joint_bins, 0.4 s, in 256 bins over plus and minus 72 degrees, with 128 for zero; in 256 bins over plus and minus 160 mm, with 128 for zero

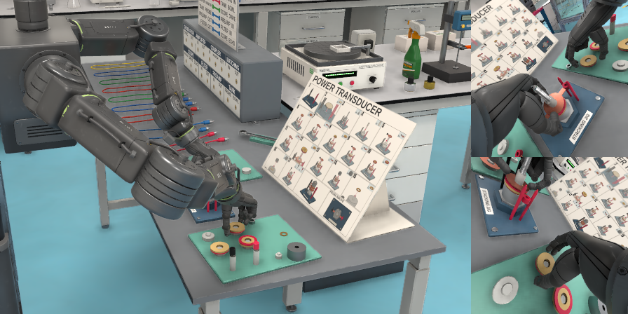R joints 60 63 -93 118 39 -39 39, 445 -184 25, -1 0 -100, 82 57 0, 52, tips 13 7 105, 20 71 105, 5 72 105, -8 34 55, -18 33 50. L joints 87 23 -119 117 30 -55 101, 425 -29 62, -7 -14 -99, -92 39 1, 21, tips 14 -16 91, 14 -61 92, 6 -38 54, -8 -35 48, -18 -34 44. Torso joints 786. Base. Camera 9 -1325 753, 32 85 -41, 94 -35 2

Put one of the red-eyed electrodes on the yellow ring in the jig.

128 128 128 128 128 128 128 118 128 138 127 128 121 128 128 122 127 128 128 126 128 128 128 128 128 128 128 128 128 128 73 128 133 129 128 122 129 128 128 128 128 128 128 128 128 128 128 128 128 128
